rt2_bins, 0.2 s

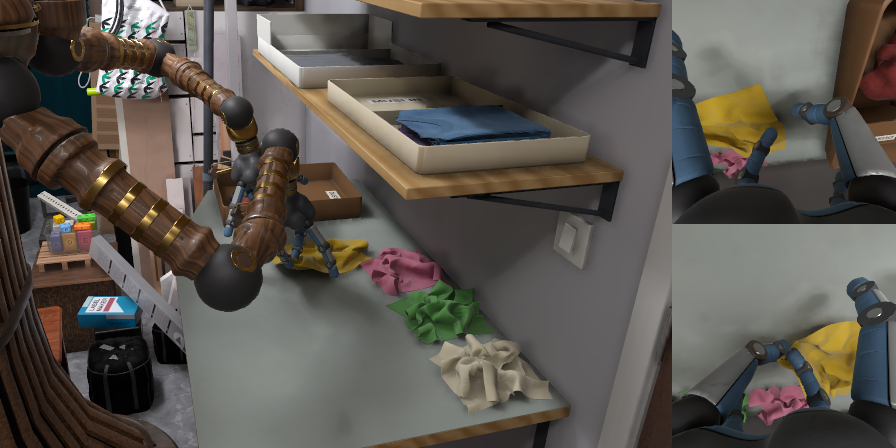R 574 15 872, 7 4 -100, 64 77 8, 0, tips 0 -1 177, 115 0 177, 2 17 175, -116 0 177. L 561 278 891, 28 0 -96, -57 80 -17, 38, tips 0 29 179, 146 0 158, 0 -28 179, -146 0 158. Camera 379 -1274 1552, 21 89 -41, 98 -22 3

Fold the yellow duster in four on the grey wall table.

0 128 128 128 128 128 128 255 128 128 128 128 128 128 128 128 128 128 128 128 128 116 124 128 140 124 212 128 129 129 129 128 128 128 125 129 126 128 127
